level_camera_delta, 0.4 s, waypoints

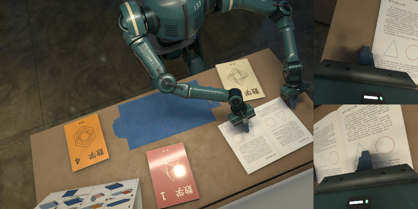R 339 1053 387, 37 83 -42, -89 20 -40, 0. L 592 1063 509, 22 85 -48, -91 1 -41, 0. Base. Camera 1878, -8 89 46, 100 9 0

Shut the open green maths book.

R500510500501501499501 L488500494500500500501 B500500500
